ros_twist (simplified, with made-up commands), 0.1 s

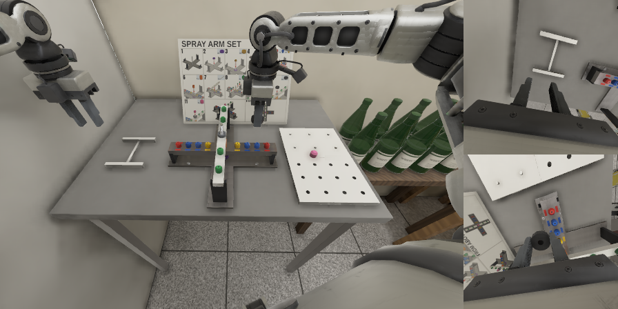R 488 -243 126, 0 -1 -100, -90 44 -1, 34. L 600 194 148, -1 0 -100, -35 -93 0, 36. Base. Head -20 46. Camera 115 -27 418, 65 -24 -72, -34 -94 0

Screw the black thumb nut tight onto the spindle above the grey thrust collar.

right_twist: {linear: {x: -0.006, y: 0.222, z: 0.120}, angular: {x: 0.00, y: 0.00, z: 0.00}}
right_gripper: {position: 0.024}
left_twist: {linear: {x: 0.000, y: 0.000, z: 0.000}, angular: {x: 0.00, y: 0.00, z: 0.00}}
left_gripper: {position: 0.036}
cmd_vel: {linear: {x: 0.000, y: 0.000}, angular: {z: 0.00}}
head: {pan: 0.00, tilt: 0.00}
